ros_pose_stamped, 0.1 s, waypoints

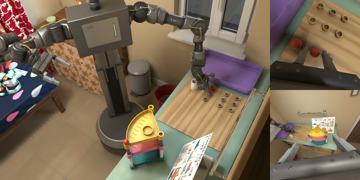R 489 -247 671, 42 74 -53, 87 -49 0, 110. L 371 652 45, 32 41 -85, 79 -61 0, 46. Base. Camera 1391 -64 1444, -66 11 -75, 27 96 -10
right_pose: {position: {x: 0.4885, y: -0.2471, z: 0.6713}, orientation: {x: -0.757, y: -0.441, z: -0.417, w: 0.244}}
right_gripper: {position: 0.1100}
left_pose: {position: {x: 0.3710, y: 0.6519, z: 0.0452}, orientation: {x: -0.863, y: -0.425, z: -0.243, w: 0.120}}
left_gripper: {position: 0.0460}
base: {forward: 0.0000, left: 0.0000, turn_left: 0.000}

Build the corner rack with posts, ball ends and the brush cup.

right_pose: {position: {x: 0.4885, y: -0.2479, z: 0.6708}, orientation: {x: -0.756, y: -0.441, z: -0.417, w: 0.244}}
left_pose: {position: {x: 0.3727, y: 0.6526, z: 0.0417}, orientation: {x: -0.863, y: -0.426, z: -0.244, w: 0.121}}
